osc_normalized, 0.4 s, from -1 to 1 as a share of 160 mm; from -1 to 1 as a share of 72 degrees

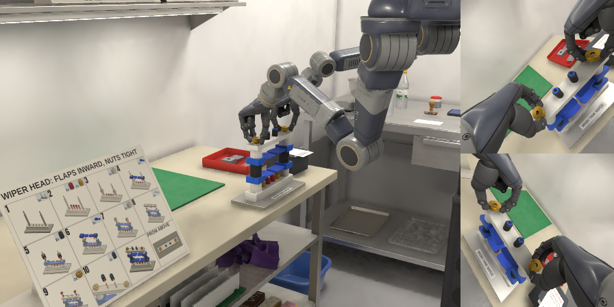R 521 -152 1088, 0 0 -100, 91 41 0, 22, tips 13 28 124, 23 66 125, 6 64 125, -10 41 58, -21 40 52. L 522 29 1088, 0 0 -100, -97 25 0, 23, tips 16 -27 124, 24 -63 125, 6 -65 125, -10 -41 57, -21 -41 52. Base. Camera -305 1421 1509, 53 -80 -28, -83 -55 0

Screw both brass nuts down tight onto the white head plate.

[0.001, -0.002, 0.001, 0.000, 0.000, -0.594, 0.86, 0.010, -0.001, 0.003, 0.000, 0.000, 0.000, 0.000, 0.000, 0.000, -0.006, 0.005, -0.004, -0.002, 0.006, -0.006, -0.003, 0.001, -0.007, 0.005, 0.005, -0.597, 0.85, -0.004, -0.034, -0.011, -0.002, 0.007, 0.001, 0.000, 0.012, -0.011, -0.003, -0.015, -0.007, 0.000, 0.000, 0.000, 0.000, 0.000, 0.000]
